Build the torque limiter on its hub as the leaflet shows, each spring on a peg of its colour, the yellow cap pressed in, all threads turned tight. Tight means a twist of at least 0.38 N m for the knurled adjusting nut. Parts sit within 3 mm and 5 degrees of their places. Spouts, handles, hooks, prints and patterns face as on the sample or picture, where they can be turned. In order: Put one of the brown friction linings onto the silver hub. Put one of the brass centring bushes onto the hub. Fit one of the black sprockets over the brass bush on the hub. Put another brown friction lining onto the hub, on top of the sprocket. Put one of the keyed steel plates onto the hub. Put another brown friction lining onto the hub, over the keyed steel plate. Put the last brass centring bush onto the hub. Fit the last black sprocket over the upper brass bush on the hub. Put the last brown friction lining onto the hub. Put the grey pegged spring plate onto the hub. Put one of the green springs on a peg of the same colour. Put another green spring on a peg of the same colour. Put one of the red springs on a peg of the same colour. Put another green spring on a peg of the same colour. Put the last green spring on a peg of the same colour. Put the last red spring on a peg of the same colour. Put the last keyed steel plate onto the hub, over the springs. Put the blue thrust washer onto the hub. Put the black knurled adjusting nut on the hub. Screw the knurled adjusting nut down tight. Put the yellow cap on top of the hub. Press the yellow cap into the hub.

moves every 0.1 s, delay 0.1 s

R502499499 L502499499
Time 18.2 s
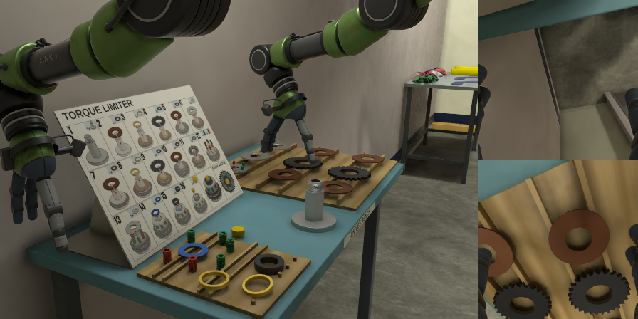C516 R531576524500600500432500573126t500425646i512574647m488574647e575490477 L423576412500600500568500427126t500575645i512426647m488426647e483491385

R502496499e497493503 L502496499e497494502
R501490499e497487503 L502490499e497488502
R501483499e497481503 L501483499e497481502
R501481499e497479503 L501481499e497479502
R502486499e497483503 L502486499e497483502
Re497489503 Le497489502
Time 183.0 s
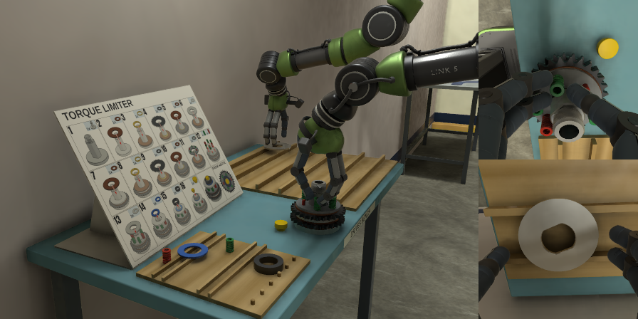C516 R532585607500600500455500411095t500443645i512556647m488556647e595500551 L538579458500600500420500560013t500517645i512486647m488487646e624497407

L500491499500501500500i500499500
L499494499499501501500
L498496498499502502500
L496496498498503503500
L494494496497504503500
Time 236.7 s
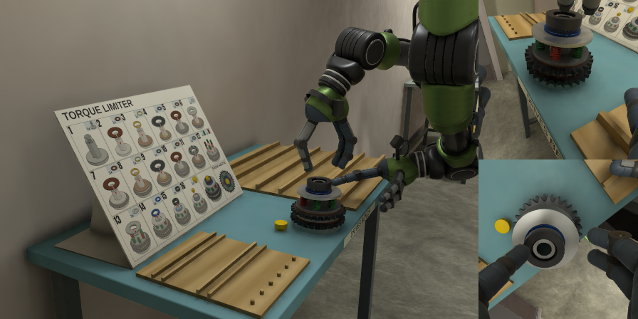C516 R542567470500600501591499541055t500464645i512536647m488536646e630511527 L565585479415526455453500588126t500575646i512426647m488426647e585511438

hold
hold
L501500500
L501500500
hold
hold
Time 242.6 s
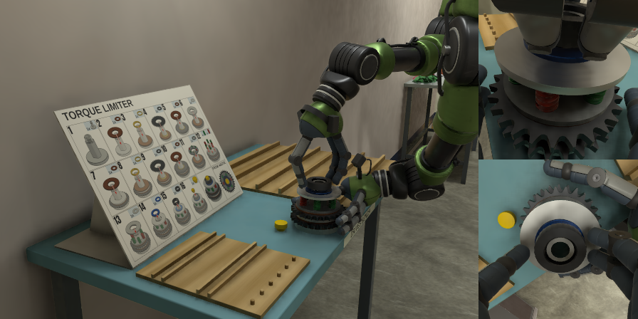C516 R540574466500600500590500544054t500464645i512535647m488535646e626508524 L542592467415526454453500588126t500574646i512427647m488427647e593510425

R501501500500524500500t500502500i500497500m500498500 Lt500490499i500510499m500510499
R502500500500541500500t500505500i500494500m500501500 Lt500490499i500510499m500510499
R502500501500555500500i500499500 Lt500495500i500499500m500501500
R501499501500565500500t500501500i500498499m500499500 Lt500498501i500502501m500502501
R501500501500569501500t500507498i500494498m500494499 Lt500492502i500507502m500506502
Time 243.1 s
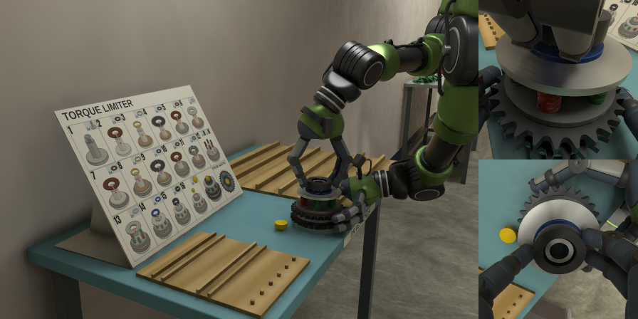C516 R540574466501600500600499498045t500469646i512530647m488533647e623506519 L542592467415526454453500588104t500560645i512438646m488439646e593510425

R501500501501570501500t500513496i500489497m500489498 Lt500486502i500514502m500513502
R501499501501570501500t500516496i500487497m500488498 Li500513502
R501499501501570500500m500490498 Lt500485501i500515501m500514501
R501499501501571500500t500515496i500486497m500489498 Lt500485501
R501499501501571499500
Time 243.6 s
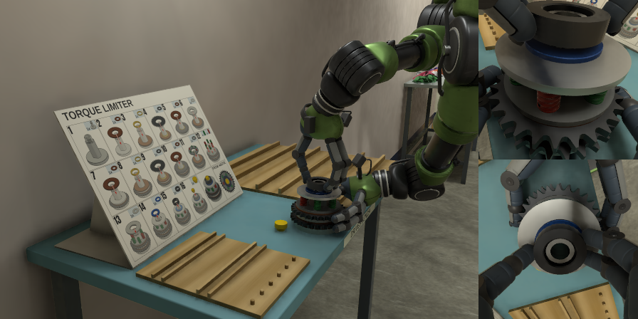C516 R540575467500600499553499415042t500471645i512530646m488530646e611498507 L542592467415526454453500588101t500559646i512440647m488441647e593510425

R501498501501571499500
R501498501501570499500
R501498501501570499500
R502498500500570499500
R502498500500571499500
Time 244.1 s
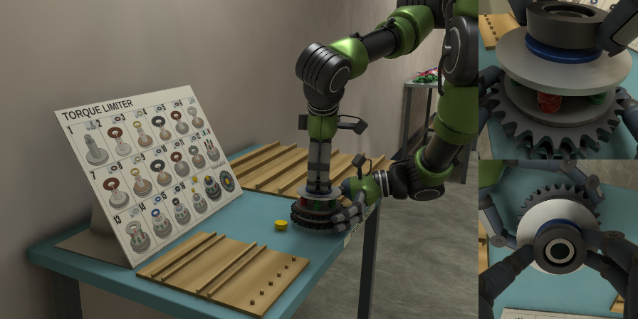C516 R541575466499600500458499409042t500471645i512530646m488529646e596486500 L542592467415526454453500588101t500559646i512440647m488441647e593510425

R502498500500571499500
R502499500500571499500
R502499500499570499500
R502499500499570499500
R501499500498571499500
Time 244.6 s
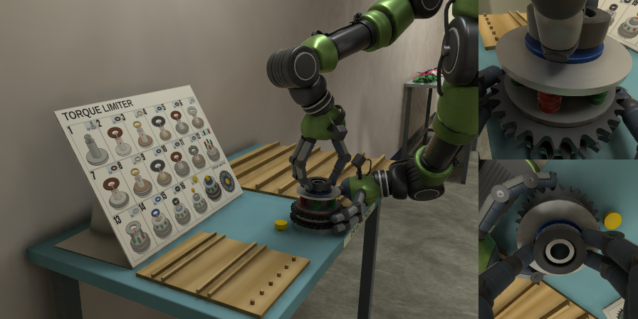C516 R541575466499600501403499476042t500471645i512530646m488529646e592485504 L542592467415526454453500588101t500559646i512440647m488441647e593510425

R501499500498571499500
R501499500498571499500
R501499500498571500500
R501499500499571500500
R501499500499571500500
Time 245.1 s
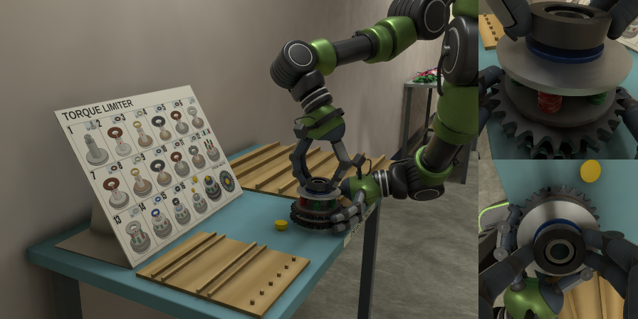C516 R540575466500600501427499568042t500471645i512529646m488529646e602497516 L542592467415526454453500588101t500559646i512440647m488442647e593510425

R501499500498571500500
R501499500498571501500
R501499500498571501500
R501499500499569501500
R501498499499561502500
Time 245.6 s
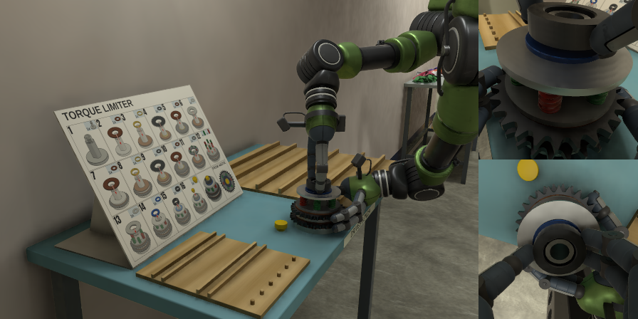C516 R540575466501600502518498598041t500470645i512529646m488529646e618505523 L542592467415526454453500588101t500559646i512440647m488442647e593510425

R501498499499550502500
R501498499498532502500
R501498499499517502500
hold
hold
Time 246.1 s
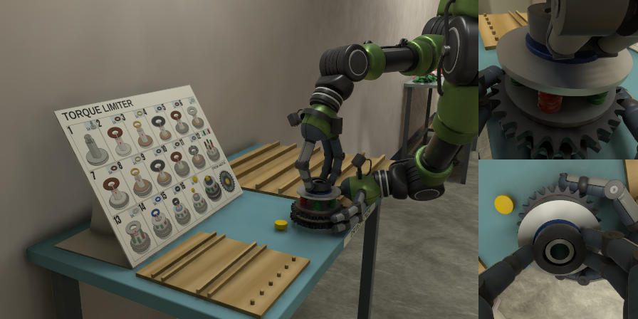C516 R540575466501600500574499567042t500471645i512529647m488529646e625508524 L542592467415526454453500588101t500559646i512440647m488442647e593510425

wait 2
R501498500t500508498i500493499m500495499
Rt500499500i500499500m500499500
R501497501t500498500i500501500m500501500
R501498501499498500500t500497500i500503500m500503500
R501498500499489500500t500497500i500503500m500503500
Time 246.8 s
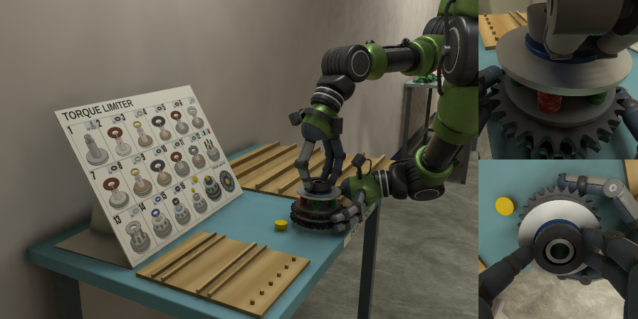C516 R540575466500600500574500567045t500469645i512531647m488530647e625508524 L542592467415526454453500588101t500559646i512440647m488442647e593510425

R501499500500477500500t500498500
R502500500500460500500
R502500501500447500500t500499500m500501500
R502499501499437500500
R501498499499432500500
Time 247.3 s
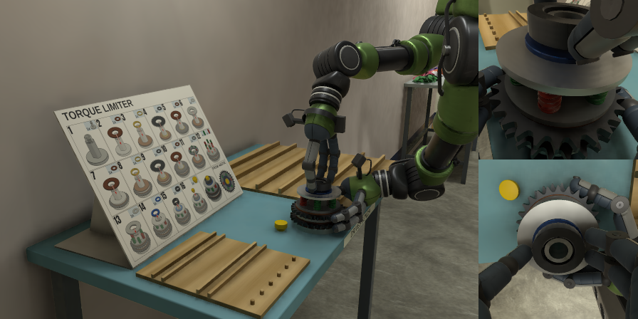C516 R541575466501600501545499589050t500466645i512533647m488533647e622507524 L542592467415526454453500588101t500559646i512440647m488442647e593510425

R501499499499430500500
R501499499499430500500
R501499500499430500500
R501498500499430500500
R502498501499430499500
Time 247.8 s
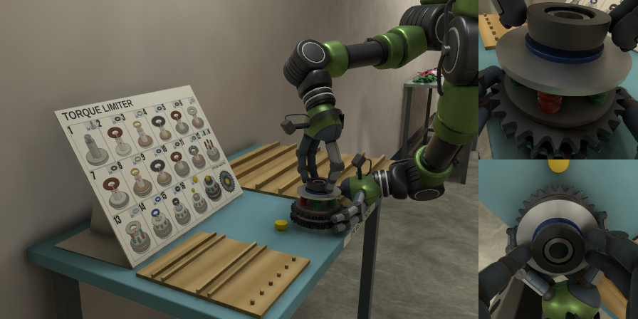C516 R541575466500600501451499587050t500466645i512533647m488533647e608500519 L542592467415526454453500588101t500559646i512440647m488442647e593510425

R502498501500430499500
R503498501500430499500
R502498501500430499500
R502498501500431499500
R502498501500431500500
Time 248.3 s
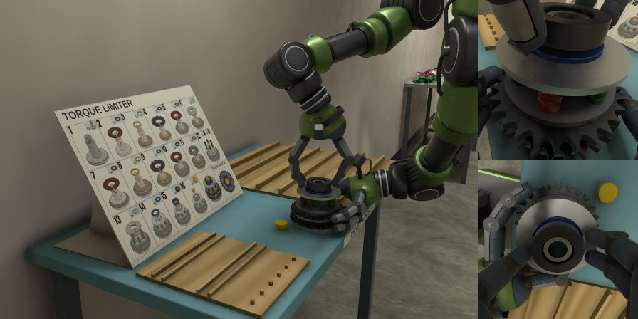C516 R540575467499600500400499497050t500466645i512533647m488533647e592486506 L542592467415526454453500588101t500559646i512440647m488442647e593510425

R502499501500430500500
R502499501501430500500
R501499500501430500500
R501499500501430500500
R501499501501430500500
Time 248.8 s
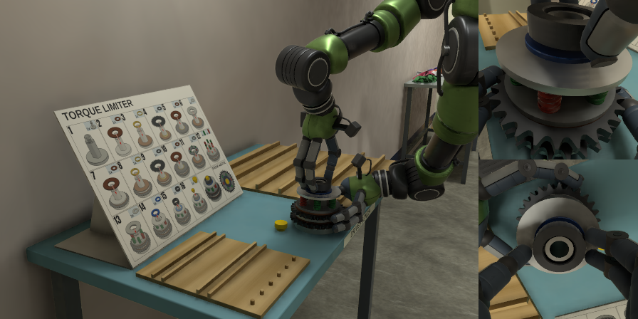C516 R540575467500600499448499415050t500466645i512533647m488533647e597487500 L542592467415526454453500588101t500559646i512440647m488442647e593510425

R501499502501430501500
R502499502501430501500
R502499501500430501500
R501499501500430501500
R501499501500430501500
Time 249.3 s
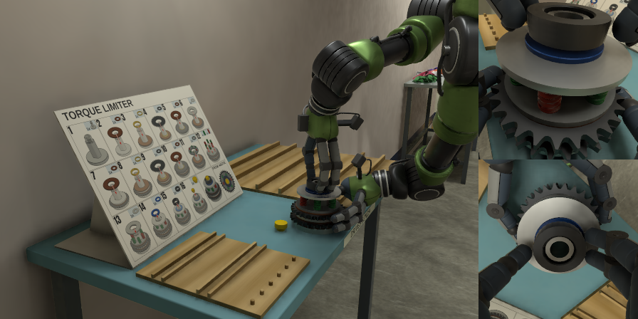C516 R540575467501600499544499410050t500466645i512533647m488533647e612499508 L542592467415526454453500588101t500559646i512440647m488442647e593510425

R501499501501430501500
R501499500500431501500
R501499500500431501500
R501499500499432501500
R500499501499438502500
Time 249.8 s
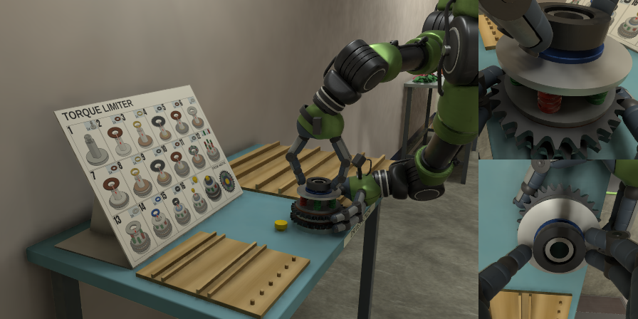C516 R540574466502600500599498487050t500466645i512533647m488533647e623506520 L542592467415526454453500588101t500559646i512440647m488442647e593510425

R500499500499449502500
R500499500499466502500
hold
hold
R501499501
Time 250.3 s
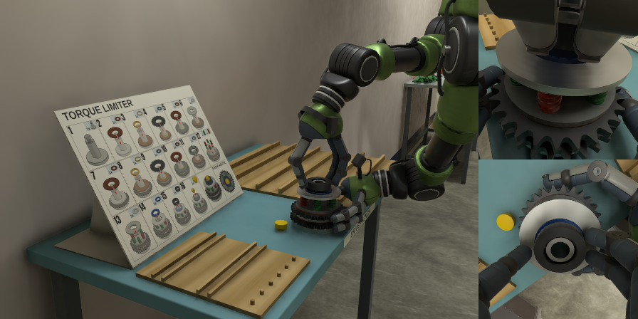C516 R540574466500600500591500542050t500466645i512533647m488533647e626508524 L542592467415526454453500588101t500559646i512440647m488442647e593510425

hold
hold
R501500501t500504501i500495500m500495500
R501501501501502500500
R501501501501511500500t500505500i500494500m500495500
R501500500501523500500t500505500i500494500m500501500
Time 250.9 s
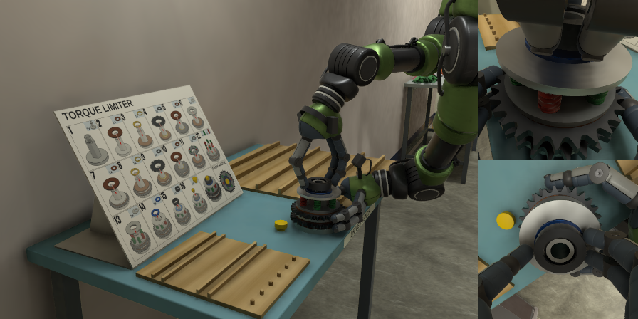C516 R540575466500600500591500542045t500469646i512530647m488531647e626508523 L542592467415526454453500588101t500559646i512440647m488442647e593510425

R501500500500541500500t500504499i500497499m500497499
R501500501500555500500t500510497i500493498m500492498
R501500501500565501500t500515496i500489497m500487498
R500500501501566501500t500516496i500489497m500488498
R500499501501555502500i500488497m500487498
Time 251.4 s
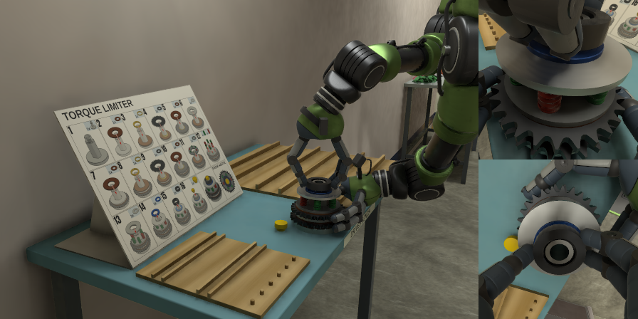C516 R540575467501600500599499488042t500470645i512528647m488530646e623506519 L542592467415526454453500588101t500559646i512440647m488442647e593510425

R500499501501541501500t500515496
R500499501500531501500m500487497
R500499500500526501500
R500499500500524500500
R501499500500525500500
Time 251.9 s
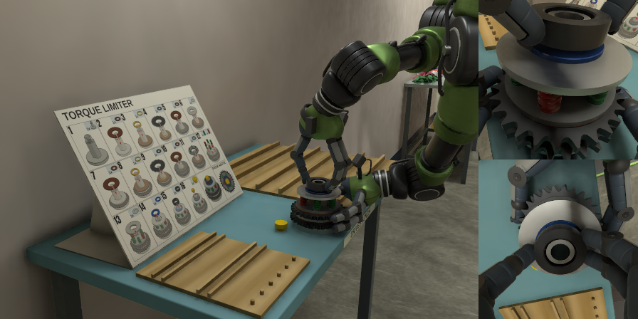C516 R540575467500600500572500430041t500471645i512529647m488530646e615501510 L542592467415526454453500588101t500559646i512440647m488442647e593510425

R501499500500537500500
R501500501500552500500
R501500501500563500500
R501499501500568500500
R501499501501570500500
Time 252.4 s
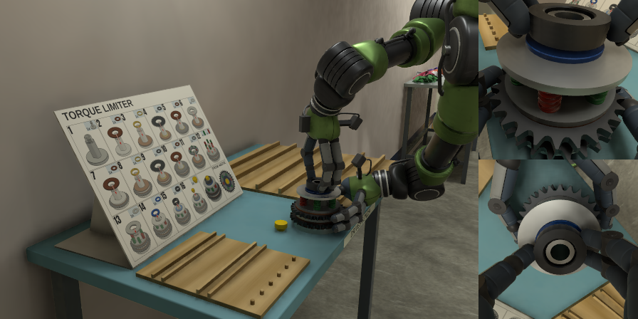C516 R540575467500600499525499403041t500471645i512529647m488530646e608496505 L542592467415526454453500588101t500559646i512440647m488442647e593510425

R501499501501568499500 Lt500484501i500513502m500511501
R501499501501556499500
R501499501500541499500
R501499501500530500500
R501499502499526500500
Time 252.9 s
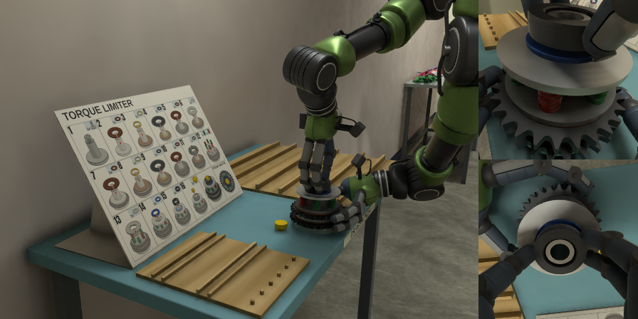C516 R541575467500600501443500418041t500471645i512529646m488530646e594485499 L542592467415526454453500588101t500559646i512440647m488442647e593510425

R501499501499524500500
R501499501499526500500
R501499501499538500500
R501500500499553500500
R501500500499564500500
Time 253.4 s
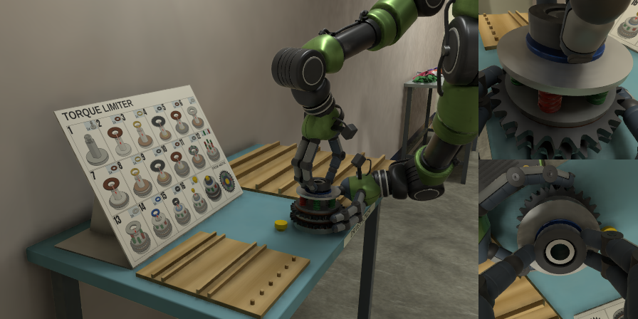C516 R541575467499600500413500451041t500471645i512529647m488530646e591484502 L542592467415526454453500588101t500559646i512441647m488442647e593510425

R501500500499569499500
R501499500499570499500
R501499500499571499500
R501499500499571500500
R501500500498571500500
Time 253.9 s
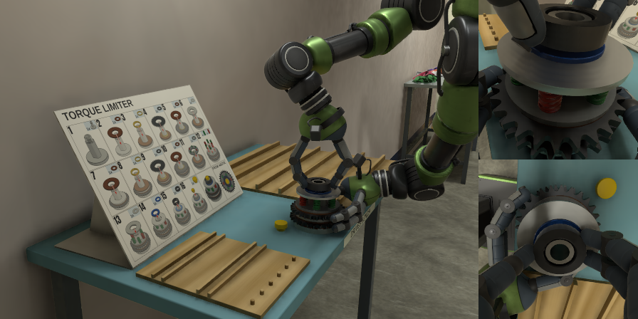C516 R540575466500600502410499543041t500471645i512528646m488530646e599494513 L542592467415526454453500588101t500559646i512441647m488442647e593510425

R501500500498571501500
R501499500498571501500
R501499500499571501500
R501499500498571501500
R501500500498571501500
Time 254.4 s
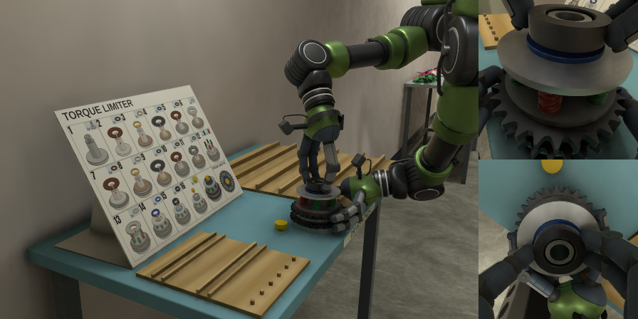C516 R540575466501600502488498599041t500471645i512528646m488530646e615504522 L542592467415526454453500588101t500559646i512440647m488442647e593510425

R501499500498569502500
R501499500499561502500
R501499499499550502500
R501499499499533502500
hold
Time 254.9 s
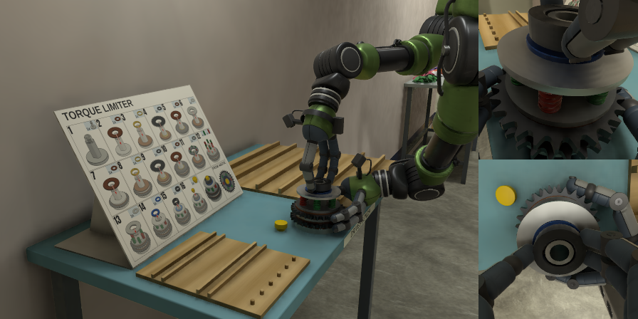C516 R540575467501600501563498577041t500471645i512528646m488530646e624507524 L542592467415526454453500588101t500559646i512440647m488442647e593510425

hold
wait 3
Rt500508498i500494499m500494499
R501498500t500499500i500499500m500499500
Rt500498500i500501500m500501500
R501498500500498500500t500497500i500503500m500502500
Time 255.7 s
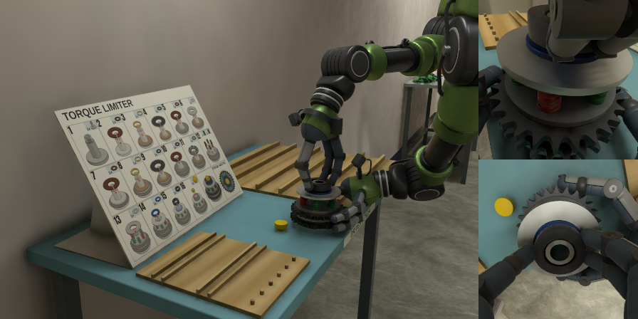C516 R540575466500600500574499567043t500470645i512529647m488531646e625508524 L542592467415526454453500588101t500559646i512440647m488441647e593510425

R501499500500489500500t500497500i500504500m500503500
R501499500500477500500m500503500
R502500501500460500500
R502499501499447500500t500499500m500501500
R502499500499437500500t500499500i500501500
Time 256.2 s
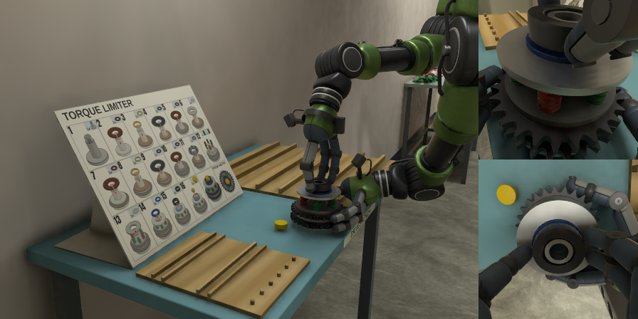C516 R540575467501600501552499585050t500466645i512533647m488534646e624507525 L542592467415526454453500588101t500559646i512440647m488441647e593510425

R501498499499433500500t500499500
R501499499499431500500
R501499500499430500500
R501499500499430499500
R502498500499430499500
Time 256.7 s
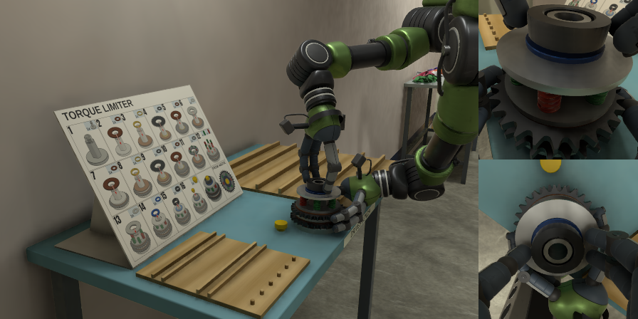C516 R541575467499600501451499587051t500465645i512533647m488534646e608501519 L542592467415526454453500588101t500559646i512440647m488441647e593510425

R502498500499430499500
R502498501500430499500
R502498501500430499500
R502498501500430499500
R502498501500430499500
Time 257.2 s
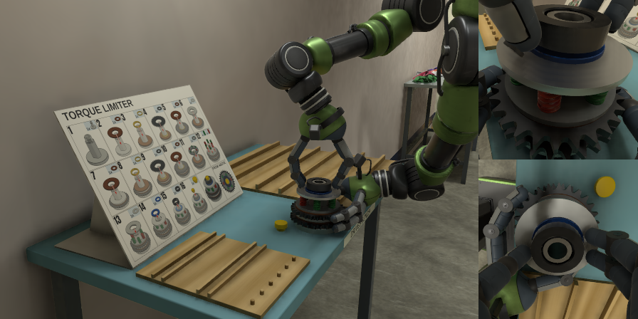C516 R540575467499600500400499507051t500465645i512533647m488534646e594488508 L542592467415526454453500588101t500559646i512440647m488441647e593510425

R502498501500430499500
R502499501500430500500
R502499501501430500500
R502499501501430500500
R502499501501430500500
